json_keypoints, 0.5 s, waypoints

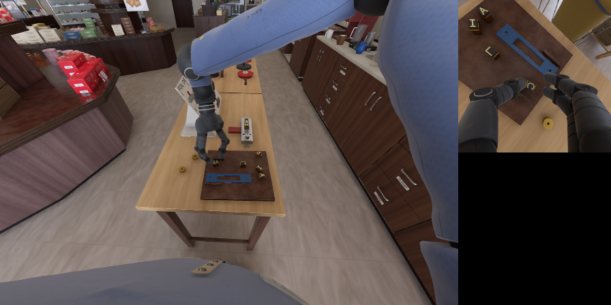R 512 196 895, -38 -23 -89, -76 62 16, 32, tips 0 -28 177, 15 26 178, -15 27 178. Camera 132 22 1369, 65 19 -74, 28 -96 0
{"arm": {"points": [557.5, 223.8, 1002.0, 531.7, 179.7, 890.4, 491.8, 212.2, 898.9], "thumb": [0.0, -28.2, 176.7], "index": [15.2, 26.3, 178.2], "middle": [-15.2, 26.6, 177.6]}}

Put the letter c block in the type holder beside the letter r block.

{"arm": {"points": [560.6, 217.7, 968.2, 534.1, 174.9, 856.3, 495.4, 208.5, 864.6], "thumb": [0.0, -27.5, 176.6], "middle": [-15.2, 26.5, 177.6]}}
